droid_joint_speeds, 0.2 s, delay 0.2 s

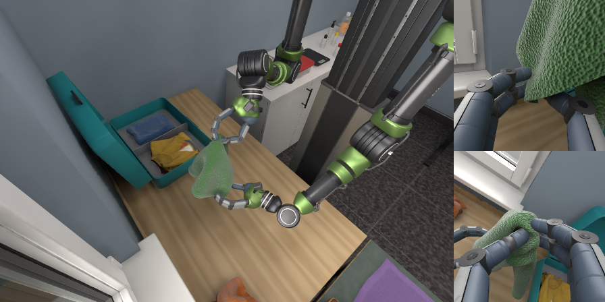R joints -19 -8 132 22 -85 58, 525 -59 442, 86 6 -50, 35 -79 51, 2, tips 0 -8 140, 12 10 144, -12 12 146. L joints -6 5 54 106 -74 -38, 570 3 251, 83 -55 11, -56 -83 0, 0, tips 0 9 144, 12 -6 146, -12 -3 146. Torso joints 844. Base. Camera 802 310 942, -41 -49 -77, -79 61 3

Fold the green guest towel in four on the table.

[0.00, 0.00, 0.00, 0.00, 0.00, 0.00, 1.00, 0.000, 0.000, 0.000, 0.000, 0.000, 0.000, 0.000, 0.000, 0.000, 0.00, 0.00, 0.00, 0.00, 0.00, 0.00, 0.77, 0.000, -0.005, -0.001, 0.000, 0.009, 0.000, 0.000, 0.008, 0.000, 0.000, 0.000, 0.000, 0.00]
